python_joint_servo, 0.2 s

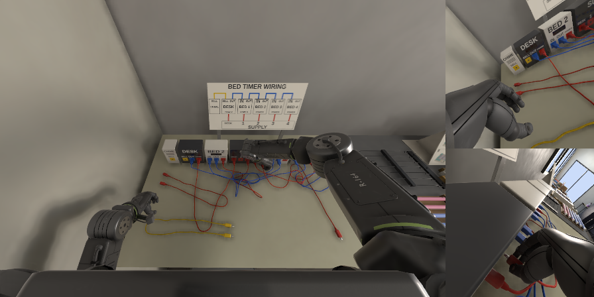R joints 74 17 -121 64 61 -78 153, 566 -208 45, 13 1 -99, 7 -100 0, 8, tips 14 30 104, 19 52 106, 4 51 105, -11 46 102, -23 47 92. L joints -33 13 12 140 17 -70 16, 322 261 121, 2 -14 -99, -99 -17 0, 28, tips 13 -19 104, 17 -60 105, 3 -59 105, -11 -60 102, -23 -62 91. Torso joints 837. Base. Head 0 50. Camera 130 1 703, 64 0 -77, 0 -100 0
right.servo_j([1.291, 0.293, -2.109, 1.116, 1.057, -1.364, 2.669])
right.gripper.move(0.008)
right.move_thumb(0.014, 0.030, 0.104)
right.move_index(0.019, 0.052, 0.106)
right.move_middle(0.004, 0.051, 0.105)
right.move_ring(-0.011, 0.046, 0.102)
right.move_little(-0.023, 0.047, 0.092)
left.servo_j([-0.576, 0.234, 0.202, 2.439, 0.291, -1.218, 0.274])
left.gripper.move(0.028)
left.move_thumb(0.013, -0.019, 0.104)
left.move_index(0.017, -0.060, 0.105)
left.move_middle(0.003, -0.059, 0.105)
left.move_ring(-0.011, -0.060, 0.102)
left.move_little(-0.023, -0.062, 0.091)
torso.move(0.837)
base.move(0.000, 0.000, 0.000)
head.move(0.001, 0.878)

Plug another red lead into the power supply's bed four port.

right.servo_j([1.281, 0.275, -2.102, 1.063, 1.061, -1.351, 2.639])
right.gripper.move(0.000)
right.move_thumb(0.016, 0.057, 0.091)
right.move_index(0.017, 0.036, 0.099)
right.move_middle(0.004, 0.043, 0.102)
right.move_ring(-0.010, 0.043, 0.100)
left.gripper.move(0.027)
head.move(0.000, 0.878)
